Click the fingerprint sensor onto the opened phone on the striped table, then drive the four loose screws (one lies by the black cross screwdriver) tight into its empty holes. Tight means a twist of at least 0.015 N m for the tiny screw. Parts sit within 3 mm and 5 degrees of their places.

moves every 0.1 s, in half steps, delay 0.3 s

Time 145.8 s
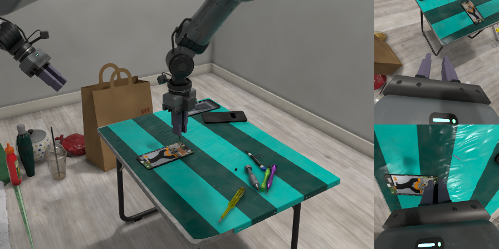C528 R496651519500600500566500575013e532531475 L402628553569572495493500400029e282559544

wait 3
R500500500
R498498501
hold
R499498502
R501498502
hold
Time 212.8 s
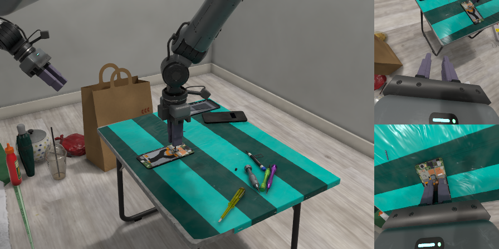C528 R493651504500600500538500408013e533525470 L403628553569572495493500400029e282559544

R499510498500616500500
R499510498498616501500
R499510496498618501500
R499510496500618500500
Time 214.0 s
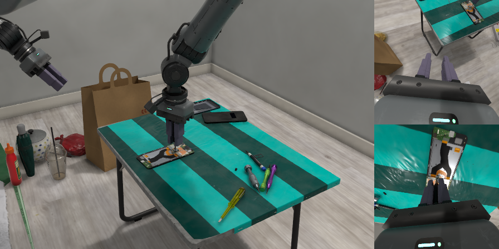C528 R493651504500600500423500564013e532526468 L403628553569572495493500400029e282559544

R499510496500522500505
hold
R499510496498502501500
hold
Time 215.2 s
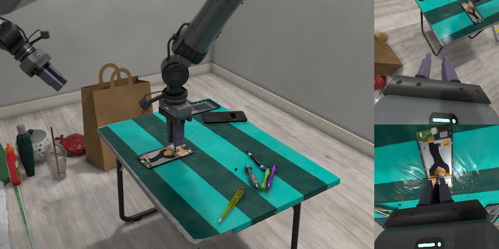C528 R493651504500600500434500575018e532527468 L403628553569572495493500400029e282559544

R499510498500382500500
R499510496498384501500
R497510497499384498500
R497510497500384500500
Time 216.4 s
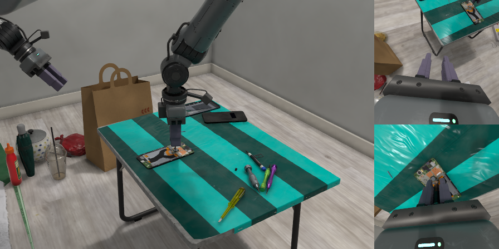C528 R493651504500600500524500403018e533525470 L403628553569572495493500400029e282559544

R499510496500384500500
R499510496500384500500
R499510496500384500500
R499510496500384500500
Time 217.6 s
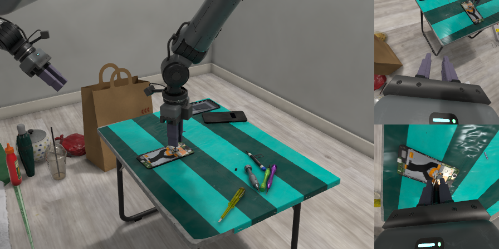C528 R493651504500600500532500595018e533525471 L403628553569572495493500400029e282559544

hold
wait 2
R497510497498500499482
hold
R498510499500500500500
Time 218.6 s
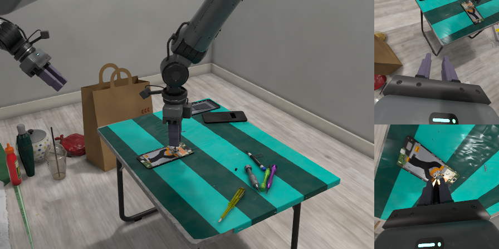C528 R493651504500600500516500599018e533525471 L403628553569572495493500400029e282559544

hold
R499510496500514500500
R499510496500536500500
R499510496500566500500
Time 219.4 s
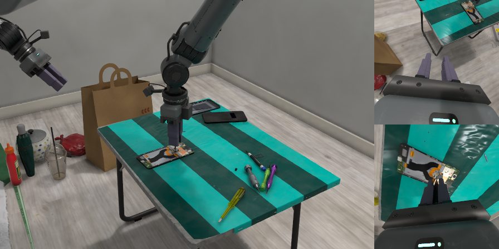C528 R493651504500600501543499590014e533525471 L403628553569572495493500400029e282559544

R499510496500616500500
R497510497498616499500
R499510496498616501500
R499510496500616500500
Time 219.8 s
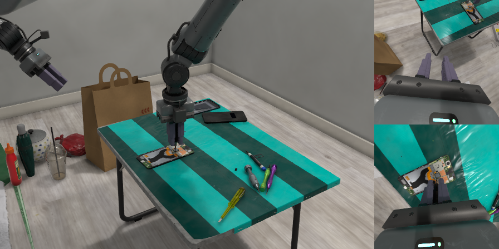C528 R493651504500600501597500526014e533524471 L403628553569572495493500400029e282559544

R499510496500618500500
R499510496498618501500
R499510498498618501500
R499510496498618499500
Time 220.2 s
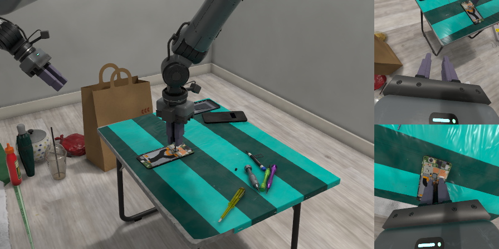C528 R493651504500600501582501442014e533525471 L403628553569572495493500400029e282559544

R499510496499616498500
R499510496500616500500
R499510496500616500500
R499510496498618501500
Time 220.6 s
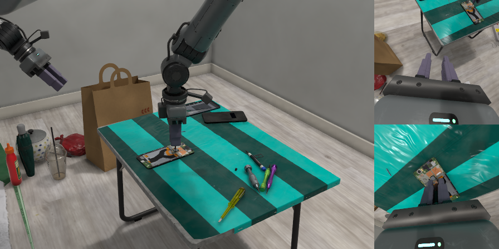C528 R493651504500600500506500400014e533525470 L403628553569572495493500400029e282559544

R499510496498618501500
R499510496500616500500
R499510496500616500500
R499510496498616501500
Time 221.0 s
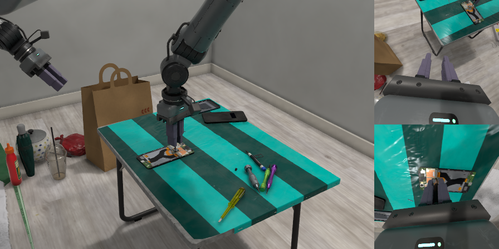C528 R493651504500600500427500432014e533526470 L403628553569572495493500400029e282559544

R499510496498618501500
R499510496500618500500e494516487
R499510496500616500500
R499510496500604500500
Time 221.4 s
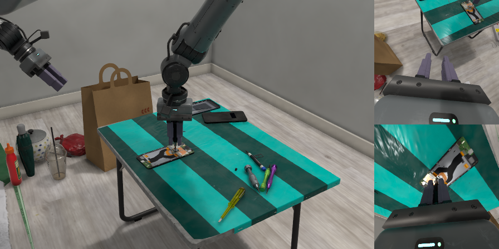C528 R493651504500600500401500513014e532526469 L403628553569572495493500400029e282559544

R499510496500580500500
R499510496500552500510
R499510496500524500505
hold
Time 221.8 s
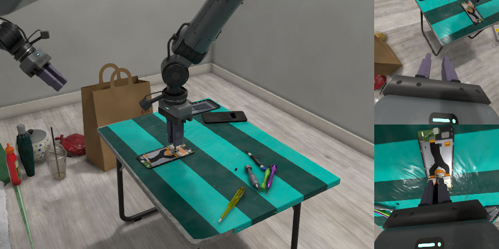C528 R493651504500600500445500583014e532527468 L403628553569572495493500400029e282559544

hold
R499510496498486501500
R499510496498462501500
R498510499500434500500
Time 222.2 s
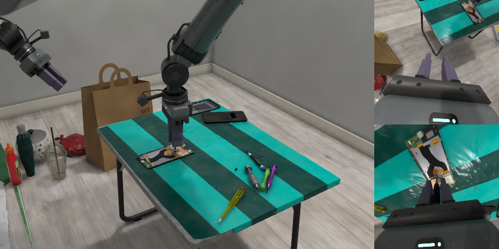C528 R493651504500600501465499594024e532526467 L403628553569572495493500400029e282559544

R497510497500406500500
R499510496499390498500
R499510496500384500500
R499510496500384500500
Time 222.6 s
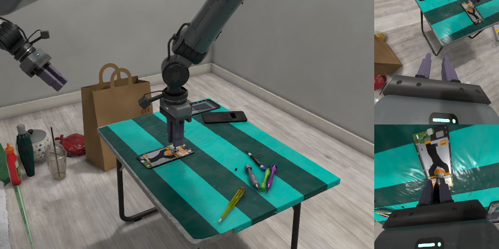C528 R493651504500600500441500581019e532526468 L403628553569572495493500400029e282559544

R499510498500384500500
R497510497500384500500
R497510497500382500500
R497510497499382498500
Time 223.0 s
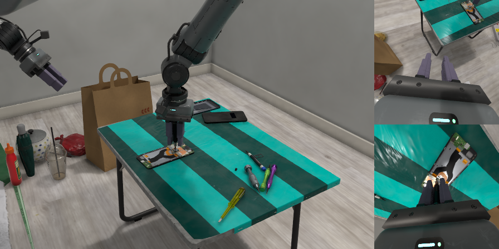C528 R493651504500600500400500508019e532526469 L403628553569572495493500400029e282559544

R499510496499384498500
R499510498500384500500
R499510496500384500500
R499510496500384500500
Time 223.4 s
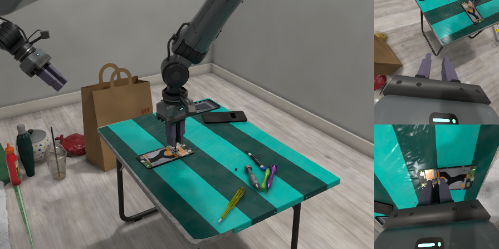C528 R493651504500600500431500427019e533526469 L403628553569572495493500400029e282559544

R499510496499384498500
R499510496499382498500
R497510497498382501500
R499510496498384501500
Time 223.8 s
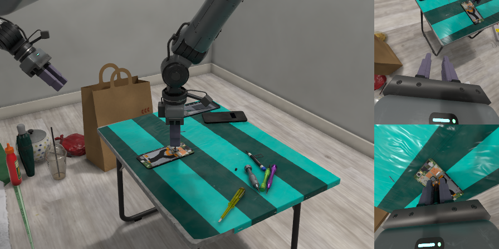C528 R493651504500600501512501401019e533525470 L403628553569572495493500400029e282559544

R499510496500384500500
R499510496500382500500
R499510496500382500500
R499510496500384500500
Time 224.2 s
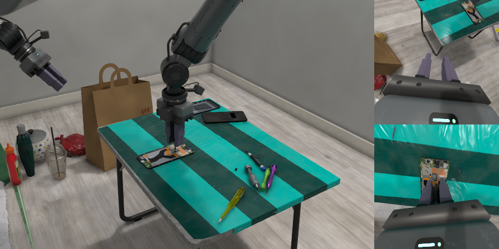C528 R493651504500600500585500447019e533525470 L403628553569572495493500400029e282559544

R499510496500384500500
R499510498500384500500
R499510498500384500500
R499510496499396498500
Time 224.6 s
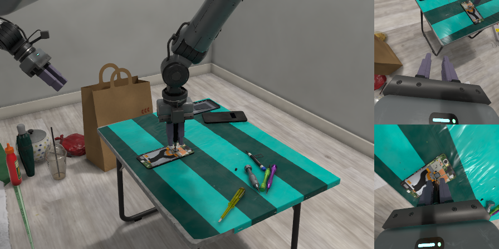C528 R493651504500600500595500532019e533525471 L403628553569572495493500400029e282559544

R497510497500420500500
R497510497500450500500
R499510498500478500500
hold
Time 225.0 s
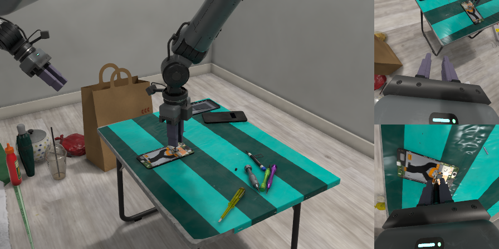C528 R494651504500600500539500592019e533525471 L403628553569572495493500400029e282559544

hold
hold
hold
R497510497498500501482
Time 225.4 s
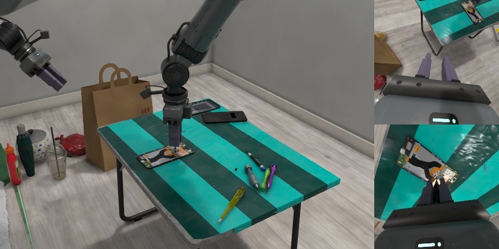C528 R493651504500600501517499599019e533525471 L403628553569572495493500400029e282559544

hold
hold
hold
hold
hold
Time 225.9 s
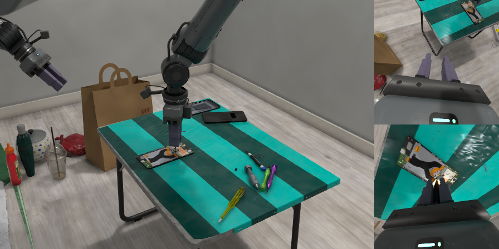C528 R493651504500600500517500599019e533525471 L403628553569572495493500400029e282559544

R499510496500512500500
R499510496500536500500
R499510496499566498500
R499510496499594498500
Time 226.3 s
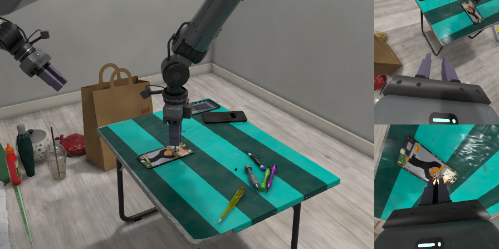C528 R493651504500600500518500598014e533525471 L403628553569572495493500400029e282559544

R499510496500612500500
R499510496500618500500
R499510496498618501500
R499510496498616501500
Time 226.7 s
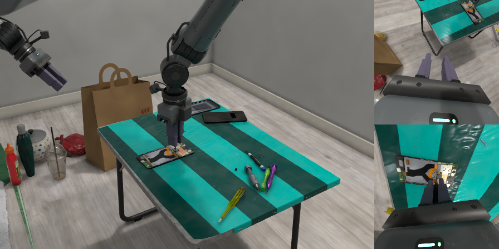C528 R493651504500600500568499573014e533525471 L403628553569572495493500400029e282559544

R499510496500616500500
R499510496500618500500
R499510496500618500500
R499510496498616501500
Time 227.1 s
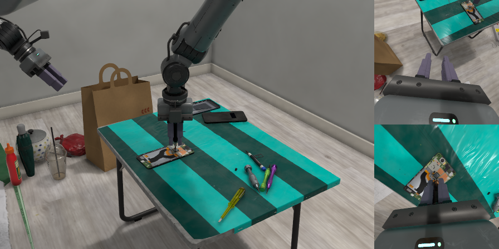C528 R493651504500600500600500494014e533525471 L403628553569572495493500400029e282559544

R499510496498616501500
R499510496498618501500
R499510496499618498500
R499510496499616498500
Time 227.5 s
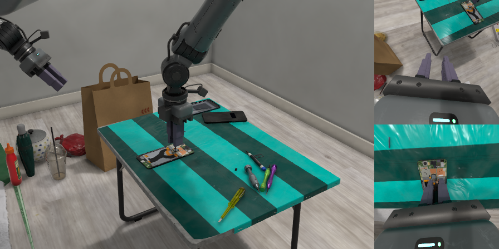C528 R493651504500600500558501419014e533525471 L403628553569572495493500400029e282559544

R499510496498616501500
R499510496498616501500
R499510496500618500500
R499510496500618500500
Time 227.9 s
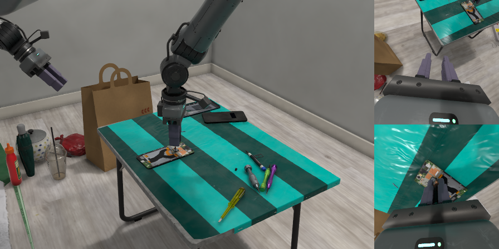C528 R493651504500600501474501403014e533525470 L403628553569572495493500400029e282559544

R499510496500616500500
R499510496498616501500
R499510496498618501500
R499510496500618500500e495514485
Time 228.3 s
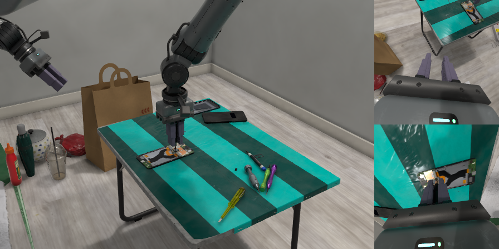C528 R493651504500600501409500459014e533526470 L403628553569572495493500400029e282559544

R499510496500618500500e495514485
R499510496500616500500e496512493
R499510496500604500500e497510490
R499510496500580500500e497510490
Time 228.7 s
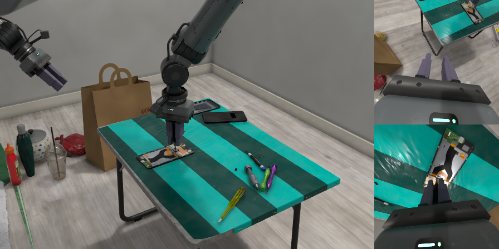C528 R493651504500600500411500545014e532526468 L403628553569572495493500400029e282559544

R499510496500552500510
R499510496498522501504
hold
hold
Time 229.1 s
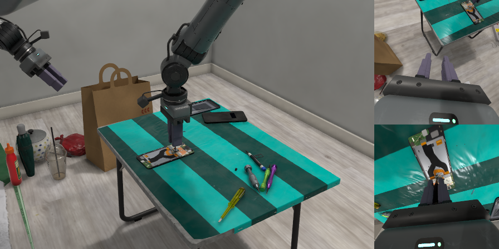C528 R493651504500600501460500592014e532527467 L403628553569572495493500400029e282559544

R499510496500488500500
R499510496500464500500
R499510498500434500500
R499510498500406500500
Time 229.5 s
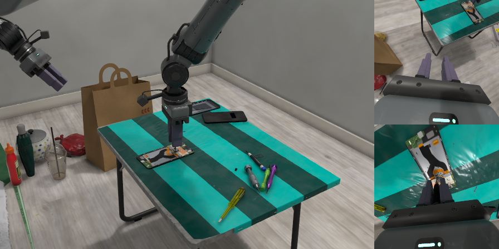C528 R493651504500600500464500593018e532527467 L403628553569572495493500400029e282559544

R499510496500390500500
R499510496500384500500
R497510497500382500500
R497510497499384498500
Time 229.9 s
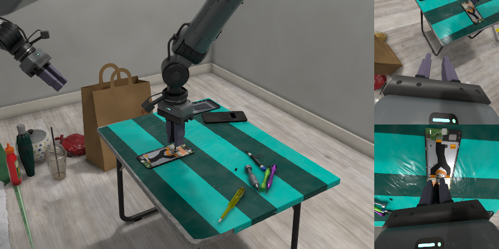C528 R493651504500600500419500559018e532526468 L403628553569572495493500400029e282559544

R498510499499384498500
R497510497500384500500
R499510496500384500500
R499510496500382500500
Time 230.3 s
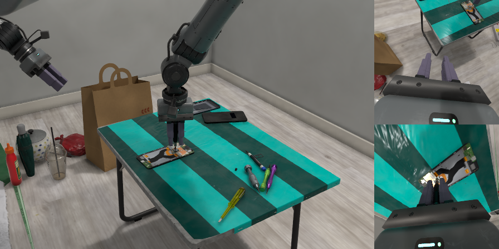C528 R493651504500600500403500475018e532526469 L403628553569572495493500400029e282559544

R499510498500382500500
R499510496499384498500
R499510496499384498500
R497510497498384501500
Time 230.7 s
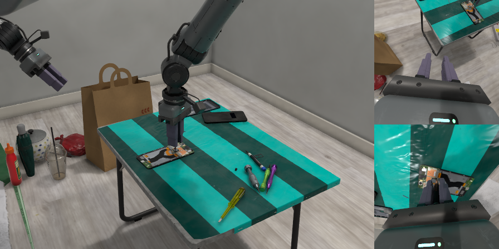C528 R493651504500600501459501409018e533526469 L403628553569572495493500400029e282559544

R499510496498382501500
R499510496500382500500
R499510496500384500500
R499510496500384500500
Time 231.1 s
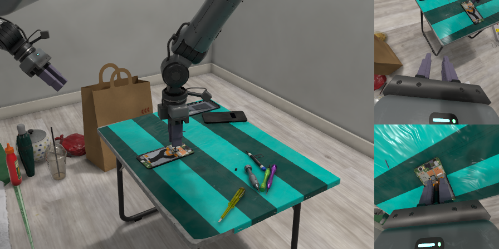C528 R493651504500600500544500410018e533525470 L403628553569572495493500400029e282559544

R499510496500384500500
R499510496500384500500
R499510496500384500500
R499510496499382498500
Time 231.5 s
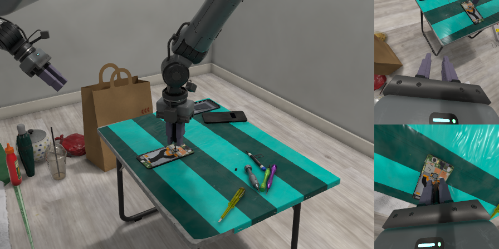C528 R493651504500600500597500478018e533525470 L403628553569572495493500400029e282559544

R497510497500384500500
R497510497500384500500
R499510496500396500500
R499510496500420500500
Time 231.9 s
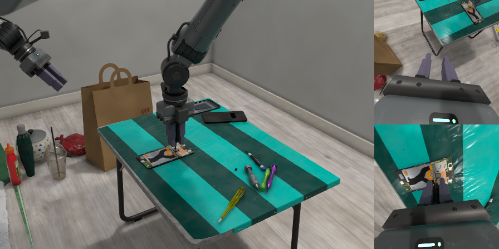C528 R493651504500600500579500561018e533525471 L403628553569572495493500400029e282559544

R499510498500450500500
R498510499500478500500
hold
hold
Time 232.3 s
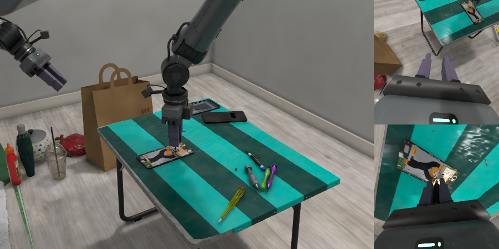C528 R493651504500600501522499598018e533525471 L403628553569572495493500400029e282559544

hold
hold
R499510496498500501483
hold
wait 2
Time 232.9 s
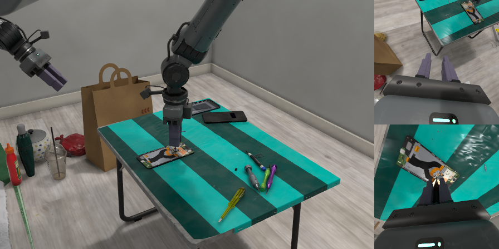C528 R493651504500600501517499599018e533525471 L403628553569572495493500400029e282559544

hold
hold
R497512497499514498500
R497514497499536498500
R497516497500566500500
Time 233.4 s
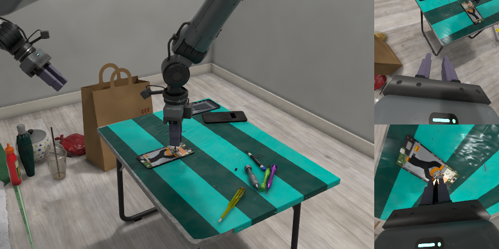C528 R494651504500600500516500599014e533525471 L403628553569572495493500400029e282559544

R497518497501594502500
R497522497500610500500
R497526497500616500500
R497528497500618500500
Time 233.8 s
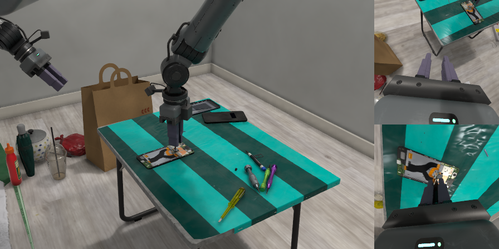C528 R494651504500600500551500586014e533525471 L403628553569572495493500400029e282559544

R498530499500618500500
R498532499499618498500
R498530499499618498500
R499530496499618498500
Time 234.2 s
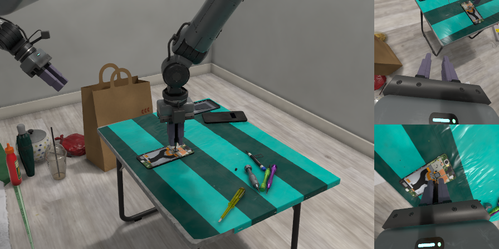C528 R493651504499600500599501516014e533525471 L403628553570572495493500400029e282559544

R499530496500618500500
R499530496500618500500
R499530496499618498500
R499530496499616498500
